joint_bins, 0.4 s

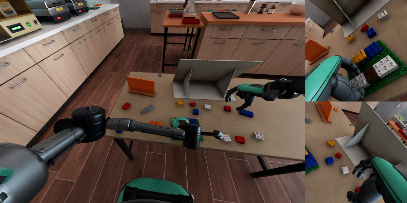R joints 20 50 1 109 62 -77 -10, 511 -326 879, 0 1 -100, 89 45 1, 42, tips 15 18 124, 24 75 125, 6 75 125, -10 40 66, -22 39 60. L joints 65 9 -93 102 18 -95 96, 404 -93 748, 0 2 -100, -100 -8 0, 33, tips 15 -22 124, 24 -69 125, 7 -69 125, -10 -43 56, -22 -42 51. Torso joints 218. Base. Head 7 40. Camera 151 10 1264, 65 9 -75, 12 -99 -2

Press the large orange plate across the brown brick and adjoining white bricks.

128 128 128 128 128 128 128 111 128 128 128 128 128 128 128 128 128 128 128 128 128 128 128 129 128 129 130 129 126 127 105 128 128 128 127 127 128 128 126 128 128 129 132 129 129 132 128 128 128 128 128 128
